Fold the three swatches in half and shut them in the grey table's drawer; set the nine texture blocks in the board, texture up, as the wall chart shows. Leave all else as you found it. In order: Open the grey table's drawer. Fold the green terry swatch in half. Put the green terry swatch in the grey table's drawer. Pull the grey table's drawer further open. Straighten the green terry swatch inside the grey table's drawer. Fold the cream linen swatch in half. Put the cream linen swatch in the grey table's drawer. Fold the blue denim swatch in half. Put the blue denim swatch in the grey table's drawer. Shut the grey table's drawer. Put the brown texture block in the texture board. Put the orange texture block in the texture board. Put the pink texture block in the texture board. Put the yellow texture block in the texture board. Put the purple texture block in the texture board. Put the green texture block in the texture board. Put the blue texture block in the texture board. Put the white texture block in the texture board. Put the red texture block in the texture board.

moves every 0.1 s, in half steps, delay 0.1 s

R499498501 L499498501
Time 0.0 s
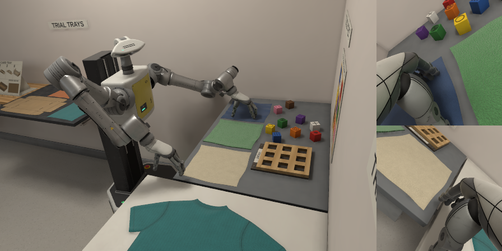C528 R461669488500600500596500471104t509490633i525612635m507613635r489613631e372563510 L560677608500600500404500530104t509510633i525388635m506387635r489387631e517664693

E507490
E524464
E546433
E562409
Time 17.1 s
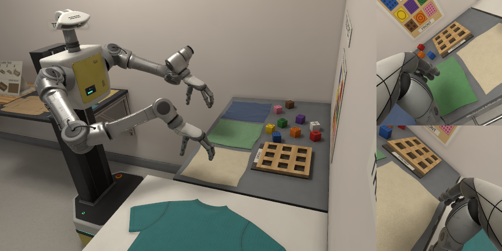C528 R493651486501600500596499471104t509490633i525612635m506613635r489613631e381618484 L498635569500600500408500539104t509510633i525388635m506387635r489387631e464621657

hold
hold
hold
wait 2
R494496502
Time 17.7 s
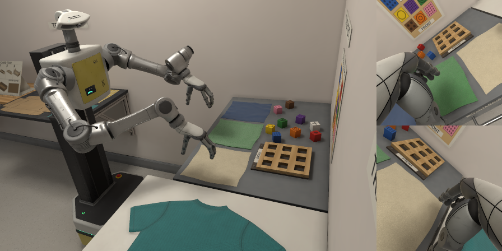C528 R493652487500600500596500472104t509490633i525612635m506613635r489613631e382618484 L498635569500600500408500539104t509510633i525388635m506387635r489387631e464621657

hold
R496496502
hold
hold
hold
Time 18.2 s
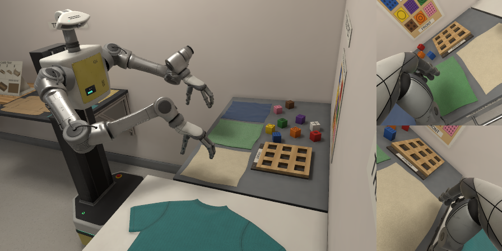C528 R493651487500600500596500472104t509490633i525612635m506613635r489613631e382618484 L498635569500600500408500539104t509510633i525388635m506387635r489387631e464621657

L495502498496500502500
L489508490491498504500e496508502
L481516482485498506500e496510506
L472524475480498509500e493516509
L462532467471496515500e490524513
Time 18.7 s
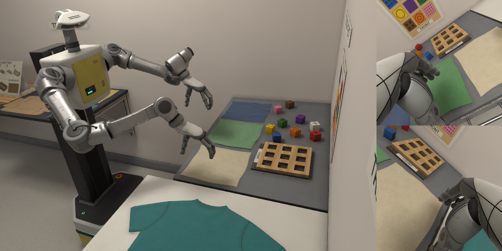C528 R493651487500600500596500472104t509490633i525612635m506613635r489613631e382618484 L496637566497600495408500539104t509510633i525388635m506387635r489387631e464622658

L450536461466494521500e487528516
L438540457460492528500e485532520
L424540455455488537500e483536525
L412538453451486547500e479540527
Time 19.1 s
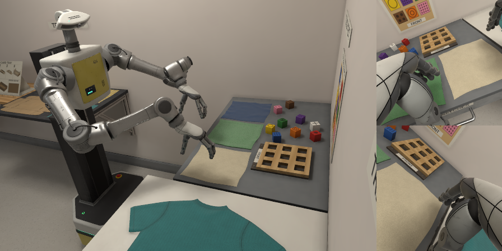C528 R493651487500600500596500472104t509490633i525612635m506613635r489613631e382618484 L486644557484595472407495535104t509510633i525388635m506387635r489387631e461628662

L400534454447482558500e474542531
L391528460445478570500e471544534
L385518467447476584500e467548538
L388508477448472597500e463550540
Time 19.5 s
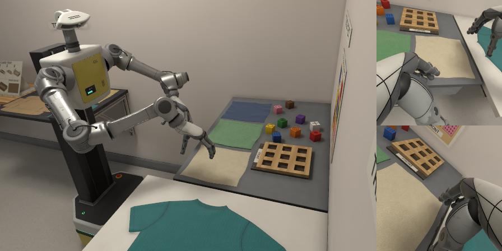C528 R493651487500600500596500472104t509490633i525612635m506613635r489613631e382618484 L465650545458566437409470529104t509510633i525388635m507387635r489387631e456636668

L392496488449468609500e460550543
R499498503 L402490499452464621500e455550548
L422484510458462629500e454544546
L445476515461462637500e455540541
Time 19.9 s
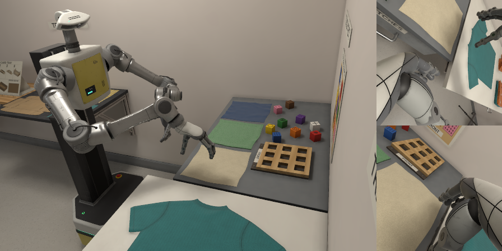C528 R493651487500600500596500472104t509490633i525612635m506613635r489613631e382619484 L442648541450500413445423532104t509510633i525388635m506387635r489387631e448646677

L472468516463464640500e462532532
L499460513463464640500e473522518
L523458512460466639500e483514507
L534460514459468636500e490510498
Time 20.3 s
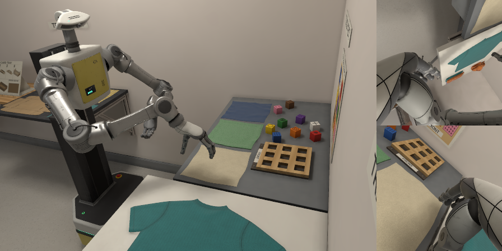C528 R493651487500600500596500472104t509490633i525612635m506613635r489613631e382618484 L439638544513447416530421554104t509510633i525388635m506387635r489387631e440653684

L547476517460470633500e492508492
L544488522455472628500e487514490
L544506527454474625500e492510491
L541522530454474620500e494506492
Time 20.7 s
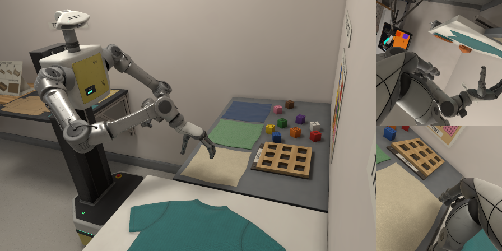C528 R493651487500600500596500472104t509490633i525612635m506613635r489613631e382618484 L450635548568464437561480577104t509510633i525388635m506387635r489387631e439654683

L538534533453472612500e496506491
L534544538454470605500e497506493
L527550538454468596500e497506493
L521552539456468584500e497504493
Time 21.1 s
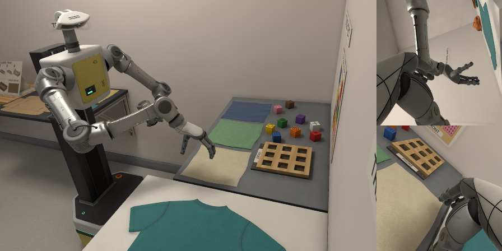C528 R493651487500600500596500472104t509490633i525612635m506613635r489613631e382619484 L460645555589514457531550581104t509510633i525388635m506387635r489387631e438656682

L516552541458466575500e497504493
L511550541462466564500e497504493
L508546538467468556500e499504492
L504542535471470548500e499502492
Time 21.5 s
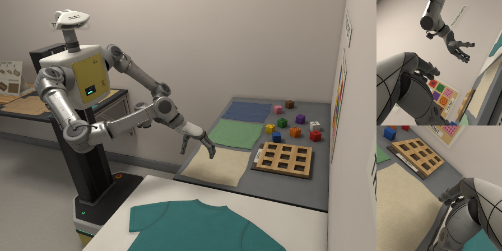C528 R493651487500600500596500472104t509490633i525612635m506613635r489613631e382619484 L463659565577554467472576559104t509510633i525388635m506387635r489387631e437656681

L502536534475470539500e499502492
L500530530479474531500e499502492
L498524525484478522500e499502494
L497516519489484516500e500500496
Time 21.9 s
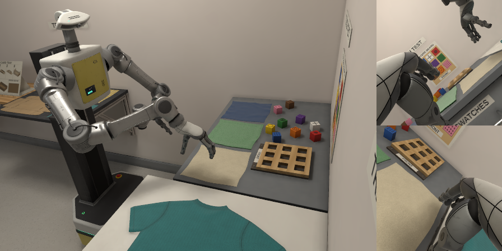C528 R493651487500600500596500472104t509490633i525612635m506613635r489613631e382618484 L463667571567568470442573537104t509510633i525388635m506387635r489387631e437657681

L499508513493490509500e500500496
L499504507496494506500e501500497
hold
hold
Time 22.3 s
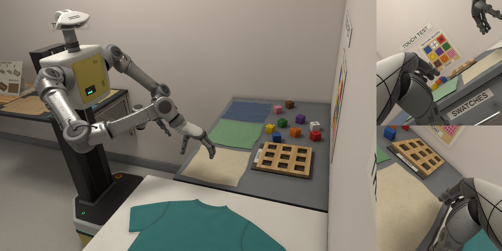C528 R493651487500600500596500472104t509490633i525612635m506613635r489613631e382618484 L463669573564571471436571529104t509510633i525388635m506387635r489387631e437657681

hold
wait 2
L499496503
hold
hold
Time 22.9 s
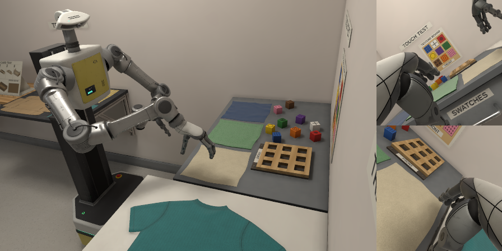C528 R493651487500600500596500472104t509490633i525612635m506613635r489613631e382618484 L463669574564571471435570529104t509510633i525388635m506387635r489387631e437657680

hold
L500504500499500498500t500497501i500503501m500503500r500503500
L503512497t501494501i500506501m500507500r500507500
L504520494498500496500t501491500i500509500m500509500r500509500
L508526492498500494500t502490500i500510500m500510500r500510500
